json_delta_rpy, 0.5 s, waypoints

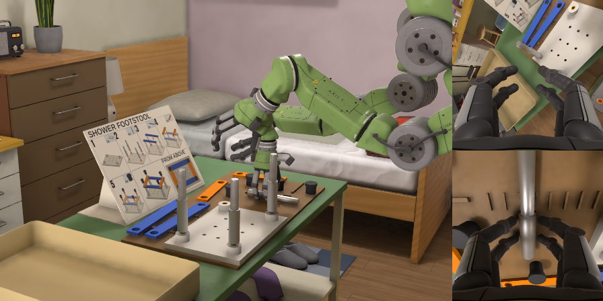R 511 -388 29, -1 0 -100, 20 98 0, 34, tips 18 -25 147, 18 25 146, -18 25 146, -18 -25 146. L 522 62 312, 62 -19 -76, -76 -39 -52, 32, tips 19 24 146, 18 -24 146, -18 -24 147, -18 24 146. Base. Camera 141 1481 741, 25 -93 -29, -97 -26 1

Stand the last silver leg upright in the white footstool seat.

{"right": {"position": {"x": -0.1, "y": 0.1, "z": 0.2}, "rotation": {"roll": 0.0, "pitch": -0.1, "yaw": 0.0}, "grip": 0.19, "thumb": {"thumb_x": 0.0, "thumb_y": 5.0, "thumb_z": 0.0}, "index": {"index_x": 0.0, "index_y": -4.0, "index_z": 0.0}, "middle": {"middle_x": 0.0, "middle_y": -4.0, "middle_z": 0.0}, "ring": {"ring_x": 0.0, "ring_y": 5.0, "ring_z": 0.0}}, "left": {"position": {"x": -0.4, "y": 0.3, "z": -0.3}, "rotation": {"roll": -0.3, "pitch": 0.4, "yaw": 0.0}, "thumb": {"thumb_x": 0.0, "thumb_y": 0.0, "thumb_z": 0.1}, "index": {"index_x": 0.0, "index_y": 0.0, "index_z": 0.8}, "middle": {"middle_x": 0.0, "middle_y": 0.1, "middle_z": 0.1}, "ring": {"ring_x": 0.0, "ring_y": -0.1, "ring_z": -0.6}}, "base": {"forward": -0.1, "left": -0.3, "turn_left": 0.0}}
